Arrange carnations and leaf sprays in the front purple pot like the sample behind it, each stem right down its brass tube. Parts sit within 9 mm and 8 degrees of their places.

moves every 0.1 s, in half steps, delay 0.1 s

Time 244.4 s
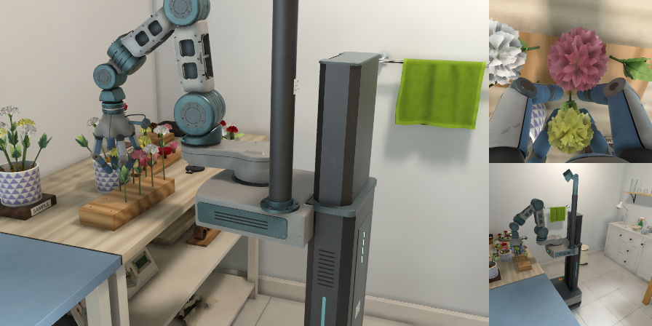C518 R411621599500600500412500452027t500476655i523500654m500522655r478500655e464509584

R500514500t500506502i496500503m500501503r501500503
Ri498500501m500498501r503500501
Rt500504498i494500497m500492497r507500497
Rt500511495i484500492m500481491r518500491
Rt500504501i497500501m500496501r504500501
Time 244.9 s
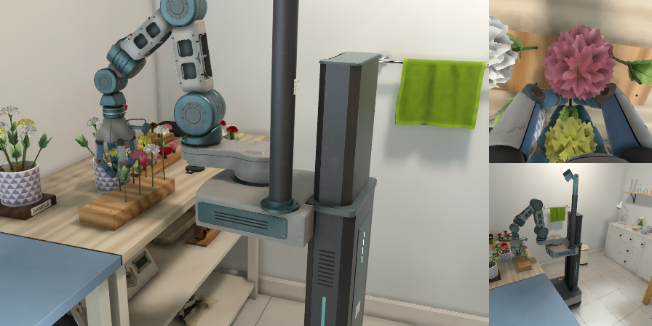C518 R411623599500600500412500452010t500485656i515500656m500514656r486500656e462510585

Ri501500503m500500503
Rt500500499i499500499m500498499r501500499
Rt500513492i480500489m500480488r520500488
Rt500522486i469500478m500468477r531500477
Ri471500479r529500479
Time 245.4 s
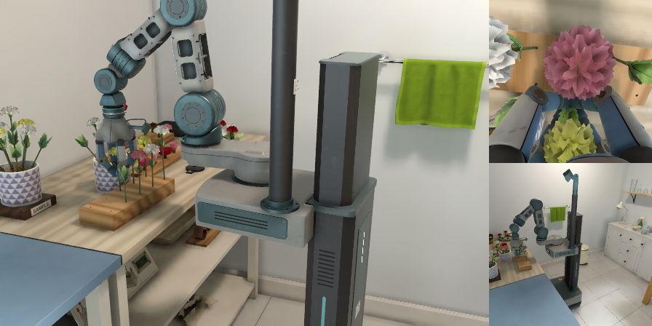C518 R411623599500600500412500452000t500490655i509500655m500507655r493500654e462510585

Rr527500480
hold
Ri471500479
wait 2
R500484500
R500462500
R499442502
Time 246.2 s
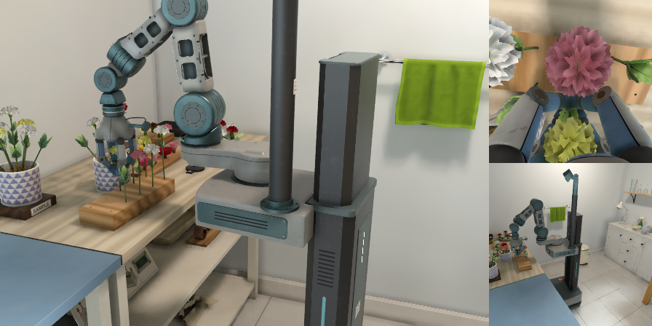C518 R411619599500600500412500452000t500491655i509500655m500507655r493500654e465509584

R498432503503496500500
R487426513507488498500
R477422523511478496500
R470430532513474493500
R467440535516472492500
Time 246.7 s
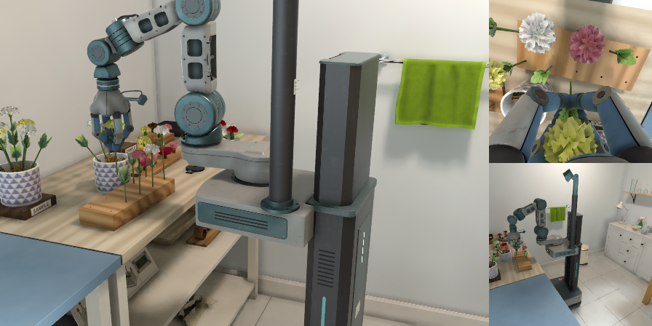C518 R407602602501600506418504443000t500491655i509500655m500507655r493500654e471509582

R466450537516470492500
R463458540516470492500
R459472549518472494500
R456486552518472494500
R462506549515478494500t500520487i471499479m501472479r526499481
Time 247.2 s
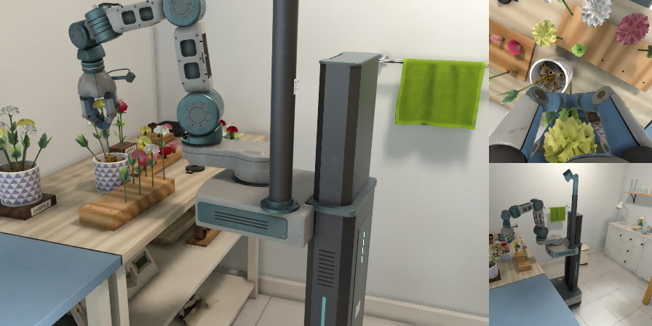C518 R398591614504598521435518426000t500491655i509500655m500507655r493500654e463510584

R472522539511484496500
R485520522
R497508508
R502500501
hold
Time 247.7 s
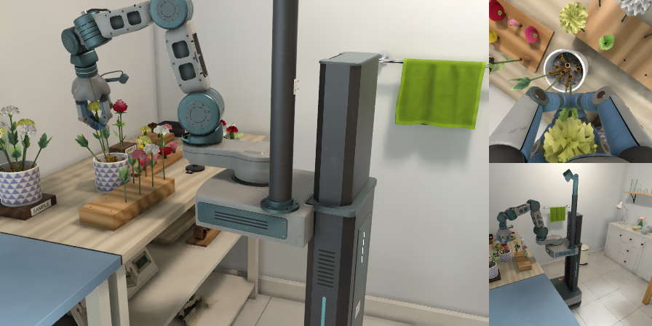C518 R393594620504596527443524421000t500491655i509500655m500507655r493500654e455511586

hold
R501512506
R503524510
R501526511i471499478m501472479r526499481
R502524507i471499478m501472479r526499481
R502518504i471499478m501472479r526499481
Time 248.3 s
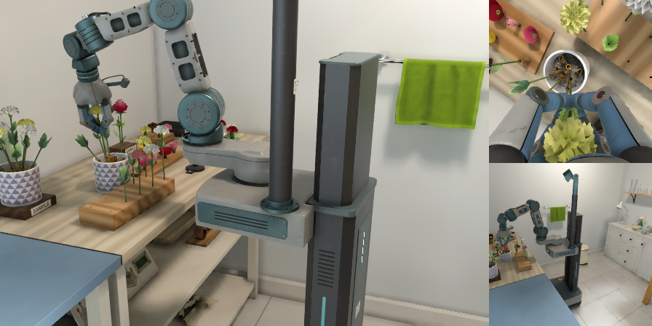C518 R393598622504596527443524422000t500491655i509500655m500507655r493500654e454512587

R502514504i471499478m501472479r526499481
R499510504i471499478m501472479r526499481
R498508503i471499478m501472479r526499481
R498508503i471499478m501472479r526499481
R499508502i471499478m501473480r526499481
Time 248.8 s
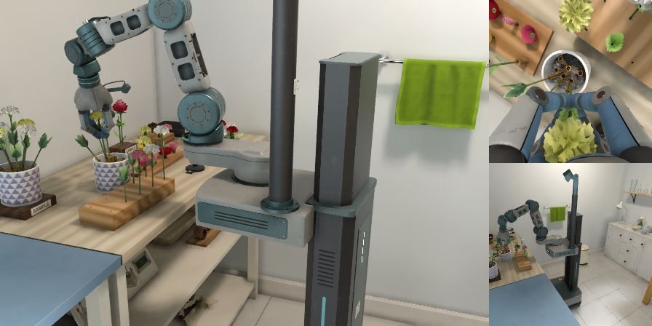C518 R393602623504596527443524422000t500491655i509500655m500507655r493500654e453512588

R500508503i471499478m501473480r526498481
R499506502i471498478m501472480r526498481
R499508502i471498478m501472480r526498481
R496510502i471498478m501472479r526498481
R496510502i471498478m501472479r526498481
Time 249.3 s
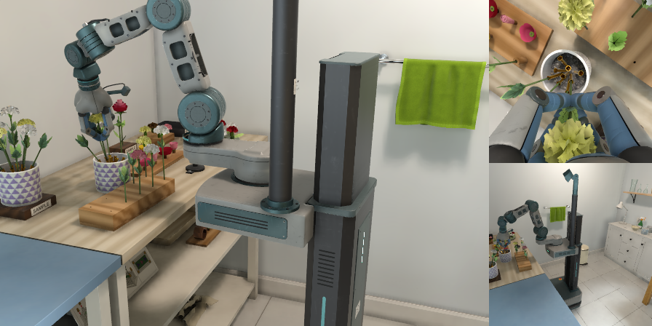C518 R393603623504596527443524421000t500491655i509500655m500507655r493500654e452512588

R498514503i470498478m502473479r526498481
R501518506i471498478m502473479r526498481
R504522508i471498478m502472479r526498481
R504522508i471500479m500472478r528500479
hold
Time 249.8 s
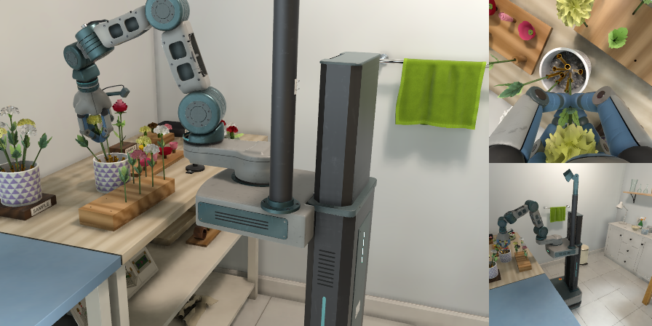C518 R392604623504596527443524421000t500491655i509500655m500507655r493500654e451513588

hold
hold
R504528511t500524483i466500472m500466471r533500472
R506540515t500525483i464500471m500465470r535500471
R508544516i464500470m500465469r535500470
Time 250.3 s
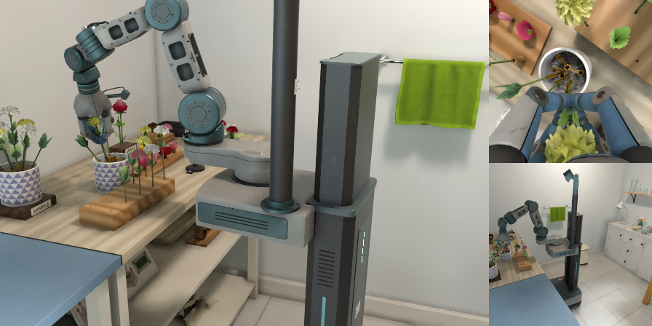C518 R392606624503596527443524421000t500491655i509500655m500506655r493500654e451513589

R507542513
R506538512t500525482
R506534512
R505528509
hold
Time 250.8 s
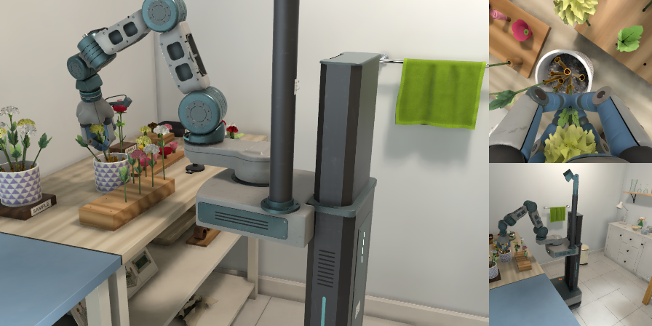C518 R393612625503596527443524421000t500491655i509500655m500506655r494500654e449514590

hold
R504520508t500513492i480500487m500480487r519500487
R505514507t500501500i499500500m500501500r499500500
R503510505t500498500i502500500m500502500r498500500
R502504504t500499500i501500500r499500500
R500498500t500498499i502500499m500501499r499500499
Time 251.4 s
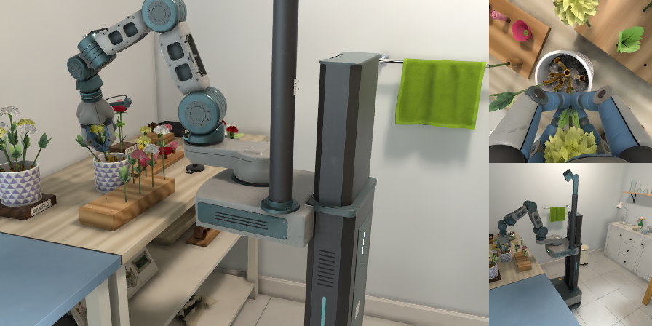C518 R393612626504596527443524422002t500489655i512500655m500509655r491500655e449514590

R500488497t500500499i500500499m500499499r500500499
R498476493t500485501i515500501m500517501r484500501
R497466490t500490502i510500502m500516502r487500502
R496458486t500481502i520500502m500524501r478500502
R494454485t500493501i508500501m500509501r491500502
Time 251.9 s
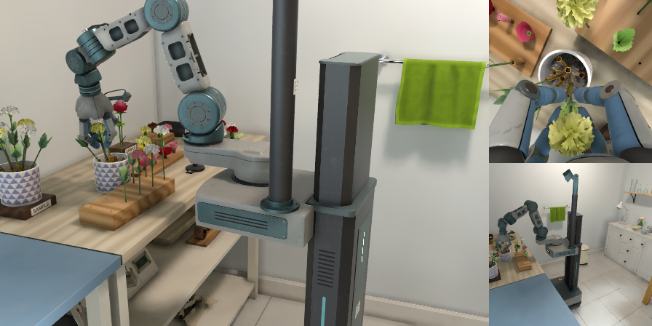C518 R393605624504596527443524422032t500475657i525500657m500526657r476500656e452513589

R494452485t500484501i517500501m500515501r483500501
R493450487t500488500i513500500m500512500r486500500
R494446485500504503500t500490500m500510500r489500500
R495440483501508508500t500497500i504500500m500504500
R501432486500516516500t500493500i507500500m500507500r493500500
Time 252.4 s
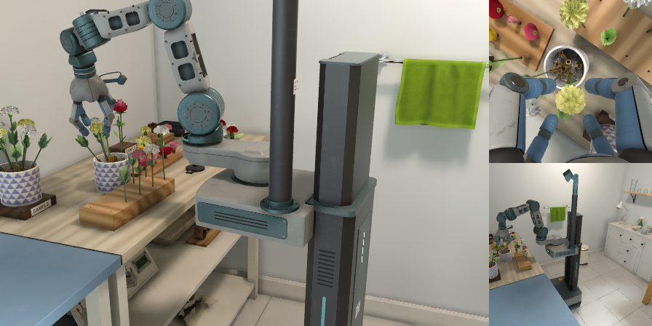C518 R391591620502596527440523423064t500458657i542500657m500542657r459500657e455511586

R513430490499526520500t500494500
R537450491497532520500
R558474487495532519500
R571494487492534514500
R571502485487534510500
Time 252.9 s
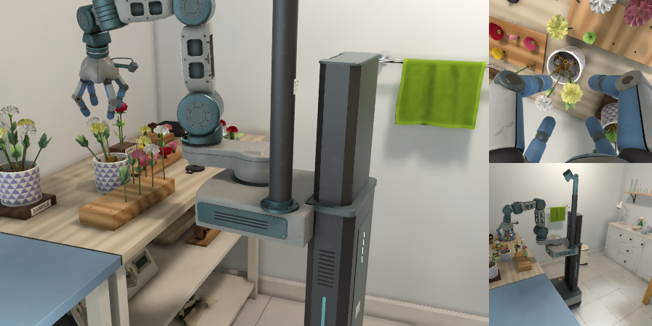C518 R400580617492596526421510439076t500453657i547500657m500547657r453500657e469509584

R569508483485534506500
R569510481483534502500
R570512479482534496500e547510486
R569514478482532491500
R564518477484524488500
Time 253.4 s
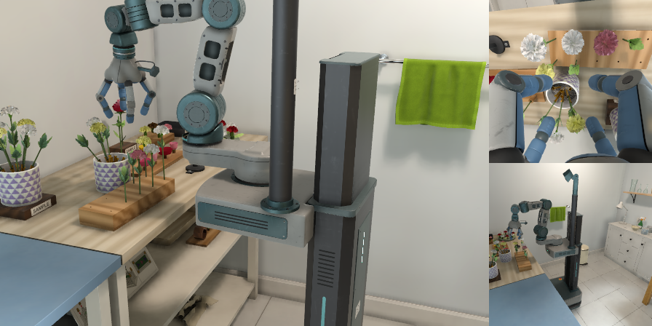C518 R420583611497599513405501469076t500453657i548500657m500548657r453500657e489512581

R553520481487518487500
R531512489492510491500
R511504496
R500500500498500499500
hold
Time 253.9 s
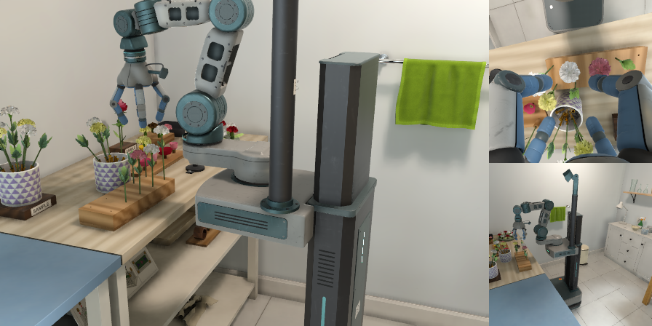C518 R428586608504600507403505477076t500453657i548500657m500548657r453500657e492512580

hold
R491520505498500499500t500512500i488500500m500488500r511500500
R479542511
R469562516498500496500t500510500i489500500m500489500r511500500
R466568517497500495500t500507498i488500497m500488497r512500497
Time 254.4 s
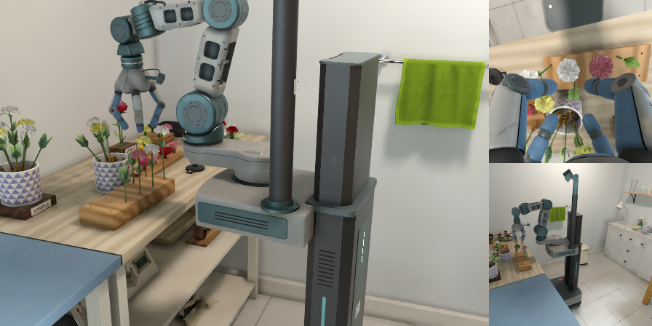C518 R424593610506600505403507477054t500464657i537500657m500537657r463500657e485510582

R466570517497500495500t500502500i498500500m500498500r503500500
R470566515498500496500t500508497i488500496m500489496r511500496
R476556511498500499500t500499501i503500501m500503501r497500501
R484544508
R493534505500500500500
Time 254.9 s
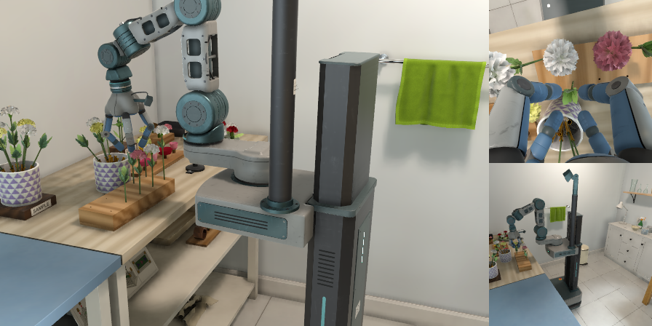C518 R417608613510599503403510477043t500469656i530500656m500530656r469500656e471509587

R499530502i502500501r498500501
R502528501t500506498i490500497m500491497r509500497
R505526504t500505500i496500500m500497500r503500500
R505526504i497500501m500497501r502500501
R503526505t500502501i499500502m500494502r506500502
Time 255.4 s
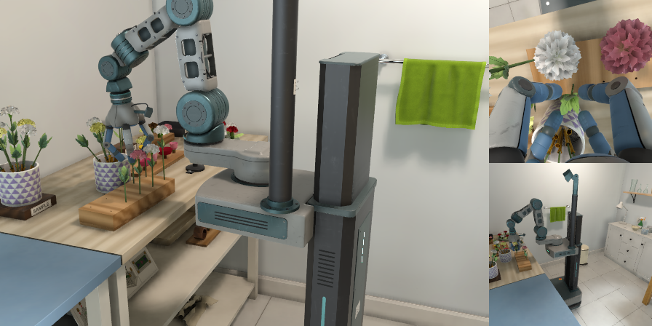C518 R417616614510599503403510477040t500471657i529500656m500530656r470500656e466510589

R503528502t500504500i497500501m500497501r502500501
R502528501t500510500i490500500m500492500r508500500
R498526499t500504499i496500498m500496498r504500498
R497524498t500511495i482500492m500481492r519500492
R498516496t500504500i496500500m500496500r504500500
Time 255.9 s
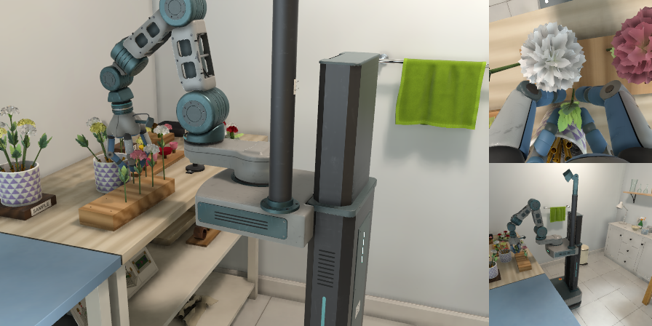C518 R417624614510599503403510477021t500480656i520500655m500520655r480500655e460511591

Rt500501502i500500502
R500500500t500499503i503500504m500503504r497500504
Rt500503501i499500502m500499502r501500502
Rt500505500i496500501m500497501r503500501
Rt500505500i495500500m500495500r504500500
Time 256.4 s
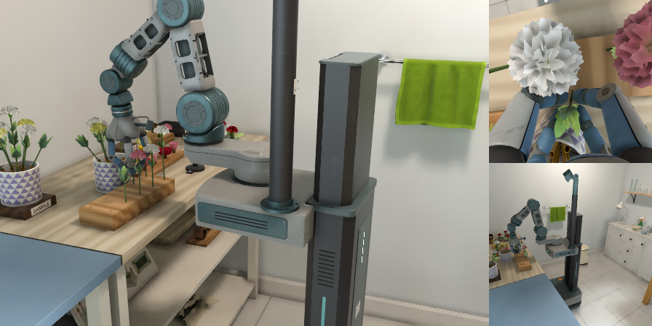C518 R417625614510599503403510477013t500484658i517500658m500517658r483500657e460511592

Rt500505500i494500500m500495500r505500500
Rt500505500i494500500m500495500r505500500
Rt500505500i494500500m500495500r505500500
Rt500506500i494500500m500494500r505500500
Rt500501499i498500499m500494499r506500499
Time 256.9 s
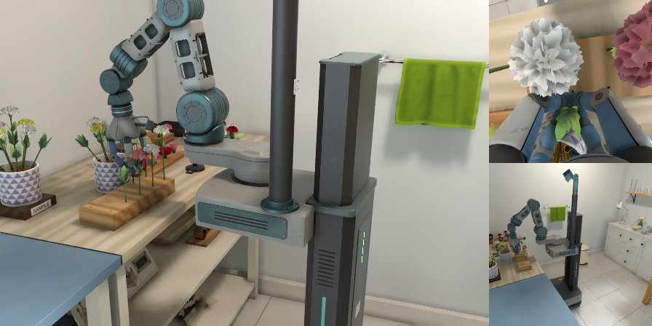C518 R417625614510599503403510477002t500490659i511500659m500511659r487500659e460511592

Rt500505497i494500497m500494497r506500497
Rt500516490i477500486m500478486r523500486
Rt500527483i463500472m500464472r536500472
Rt500528480i460500467m500461467r537500469
Rt500523485i467500475m500467475r531500477
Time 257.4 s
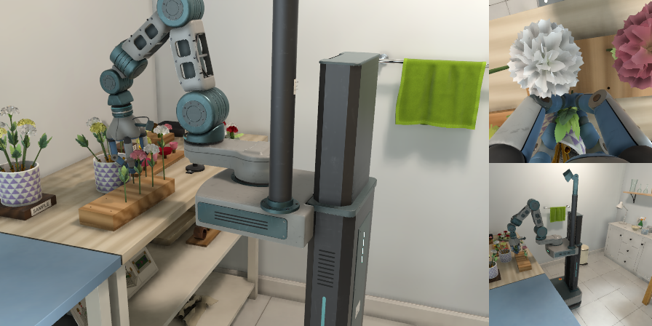C518 R417625614510599503403510477000t500492657i508500658m500509658r491500657e460511592

Rt500521486i469500477m500469476r529500479
hold
hold
hold
R500478500
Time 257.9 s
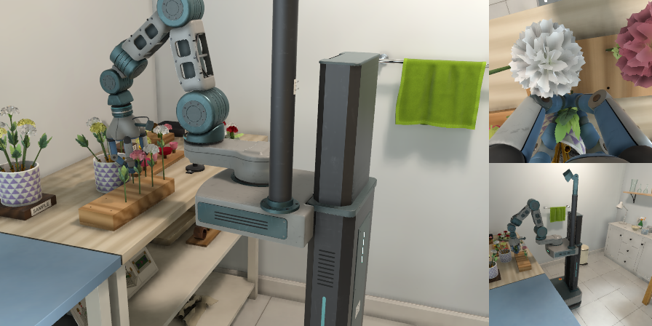C518 R417625614509600503403510477000t500492657i508500658m500509657r491500657e460511592

R500452500
R501428498503498502500
R501416498508494506500t500524483i466500472m500465472r532500475
R498412499516490512500t500526481i462500468m500462468r536500471
R495416496523484516500t500529479i459500464m500459464r539500467
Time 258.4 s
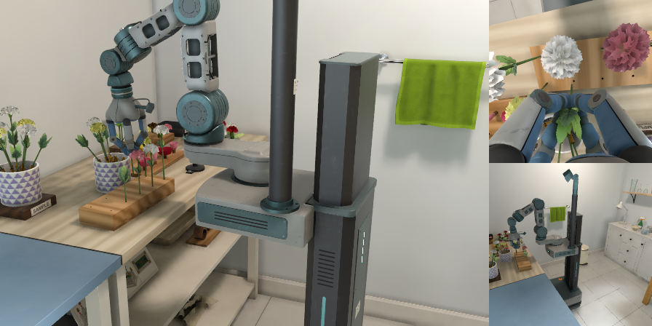C518 R417609614506600507404507474000t500493657i507500657m500509657r491500657e470509587

R484426498526482518500t500528479m500459463
R473442502526482518500
R460478509525484517500m500459464
R456510514520488513500
R471518510
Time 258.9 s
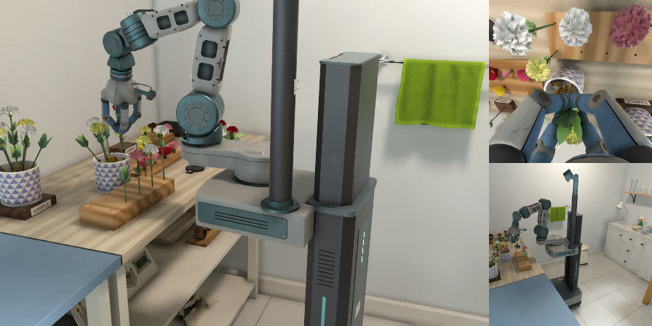C518 R410595615487595528408499461000t500493657i507500657m500509657r491500657e484510581

R489508504503498502500
Rt500526481i462501468m500462467r536501470
Rt500521486i469501476m500468475r530501478
Rt500520487i470501477m500468476r528501479
R498506503i470501477r528501479
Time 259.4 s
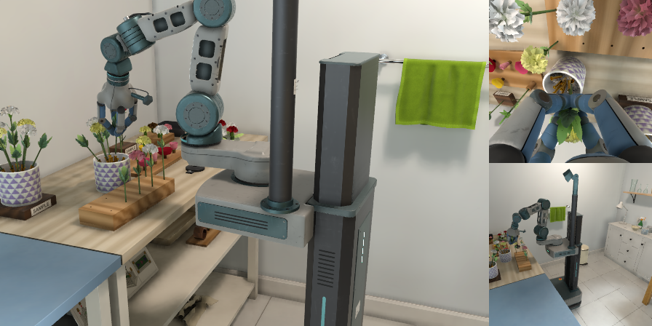C518 R407597616485594531409498459000t500493657i507500657m500509657r491500657e482510581

R493518505i470501477r529501479
R489526507
R491528508i470501478r529501480
R494522508i470501478r529501480
R497516508i470501478r529501480
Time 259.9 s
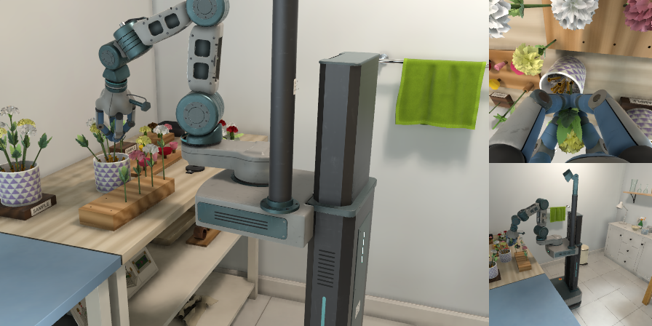C518 R405603618485594531409499459000t500493657i507500657m500509658r491500657e477509583

R496510505i470501478r529501479
R496508505i470501478r529502479
R496506505i470502478r529502479
R496506505i470502478r529502479
R498506503i470502478r529502479
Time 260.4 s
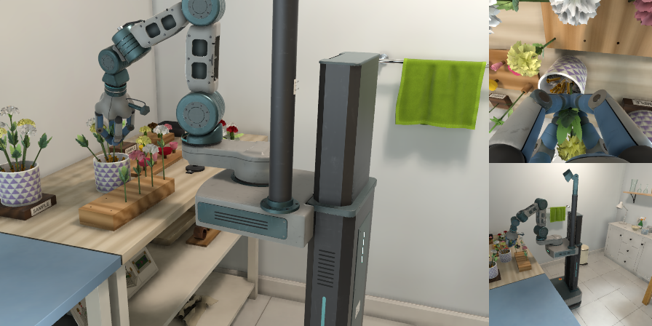C518 R404605619485594531409498459000t500493657i507500657m500509658r491500657e475509583

R498506503i470502478r529502479
R498508499i470502477r529502479
R501510493i470502477r529502479
R501514486t500523484i466502473m500464471r532502475
R500516484t500526482i463502470m500461467r536502471
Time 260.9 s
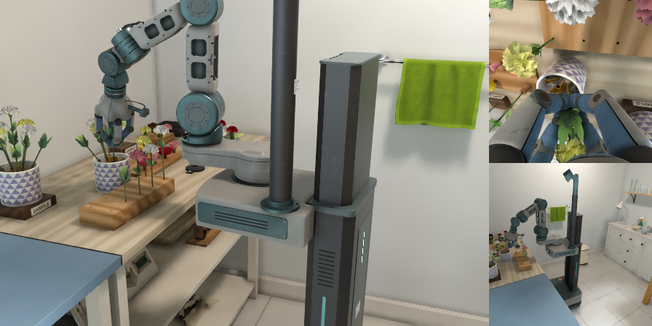C518 R404607618484594531409498459000t500493657i507500657m500509657r491500657e474509583

R499516489t500528479i460502465m500458462r539502467
R498518499i460502465r538502467
R499518504i460502465m500459463r538502467
R498520506t500527480i460502465r538502467
R499518504i460502465r538502468
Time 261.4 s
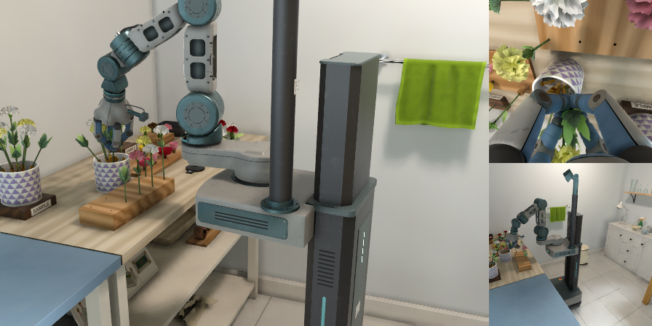C518 R404609617484593532409498459000t500493656i507500657m500509657r491500657e472509583

R500514503i460502465r538502468
Ri460502465r538502468
Ri460502465r538502468
Ri460502465m500458462r538502468
R502510501i460502465r538502468
R499518504i460502465r538503468
R497526510i460502465r538503468
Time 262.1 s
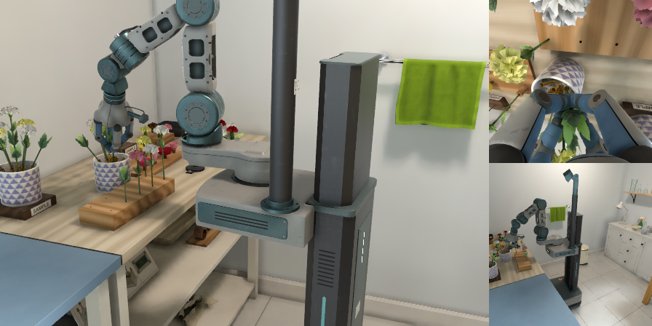C518 R403610618484593532409498459000t500493656i507500657m500509657r491500657e471509583

R496530512i460503465r538503468
R496528512i460503465r538503468
R497526510i460503465r538503468
R497526510i460503465r538503468
Ri460503465r538503468
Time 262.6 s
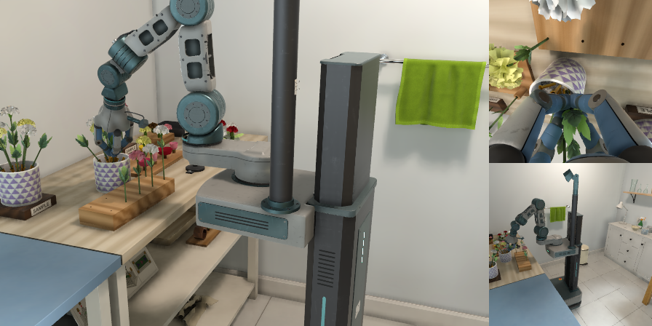C518 R403614620484593532409498459000t500493656i507500657m500509657r491500657e467509585

R498518506i460500464m500459464r539500466
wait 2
R499514504t500515491i477500485m500477485r522500486
R499510502t500499500i499500500m500499500r499500500
R500506500t500498500i502500500m500502500r498500500
R500502500t500499500i501500500m500500499r500500499
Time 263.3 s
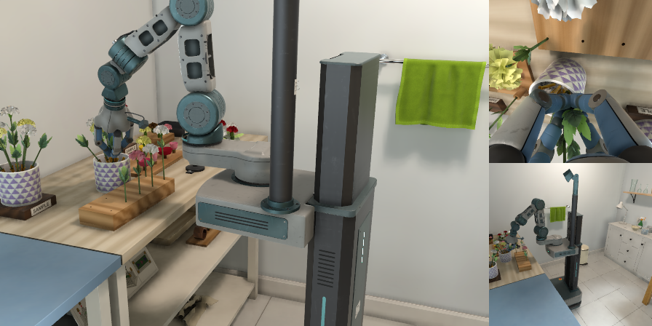C518 R403614620484594531409498459000t500491657i509500658m500511658r489500657e467509585

R501498498t500498499i502500499m500502499r499500499
R502492494t500500499i500500499m500500499r500500499
R506482487t500486500i514500499m500513499r487500500
R509470482t500492501i510500499m500507500r490500500
R509460479t500483501i519500499m500516500r481500500
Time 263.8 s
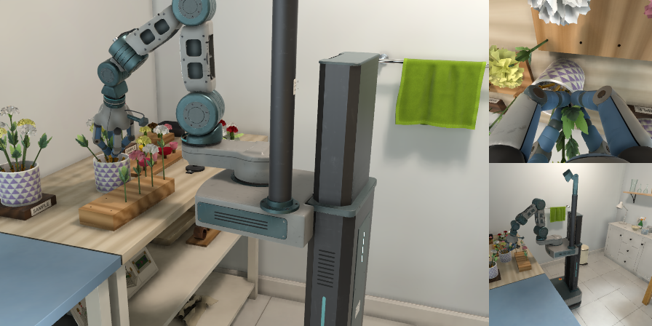C518 R404611618484594531409498459019t500481657i519500657m500519657r480500657e471509583

R507456478t500483501i517500500m500516500r484500501
R509452476500498500500m500514500
R513448474498496499500t500496500i504500500m500505500r497500500
R526436477494492498500t500489500i511500500m500512500r489500500
R540428485489488494500t500487500i513500500m500514500r487500500
